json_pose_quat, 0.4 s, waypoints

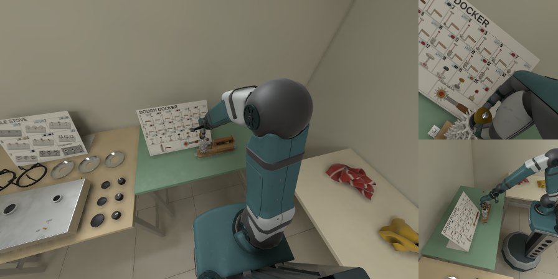R 551 109 190, 0 11 -99, 100 3 1, 14, tips 13 25 124, 16 63 125, 7 44 69. Base. Head -10 50. Camera 17 159 778, 63 -11 -77, -17 -98 0
{"arm": {"position": [0.551, 0.109, 0.190], "rotation": [0.039, -0.695, -0.717, -0.041], "gripper": 0.014, "thumb": [0.013, 0.025, 0.124], "index": [0.016, 0.063, 0.125], "middle": [0.007, 0.044, 0.069]}, "base": [0.000, 0.000, 0.000], "head": [-0.174, 0.874]}

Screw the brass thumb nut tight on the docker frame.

{"arm": {"position": [0.549, 0.105, 0.190], "rotation": [0.159, -0.822, -0.462, -0.294], "gripper": 0.000, "thumb": [0.017, 0.040, 0.120], "index": [0.018, 0.050, 0.121], "middle": [0.007, 0.044, 0.065]}}
